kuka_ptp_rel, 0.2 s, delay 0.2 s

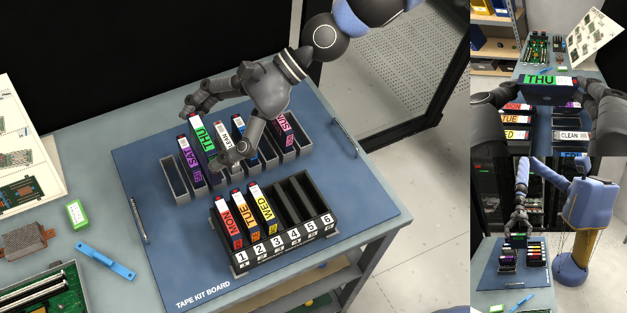R joints 122 1 -119 96 -6 1 -147, 742 454 260, 20 82 -54, 97 -23 1, 95, tips 0 -61 177, 15 57 178, -15 57 178. Torso joints 600. Base. Camera 321 666 900, 46 -30 -84, -60 -80 -4

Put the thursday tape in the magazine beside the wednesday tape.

PTP_REL {A1 0.59, A2 2.40, A3 -0.41, A4 5.99, A5 0.17, A6 -3.65, A7 -0.32}
GRIP(80.6)
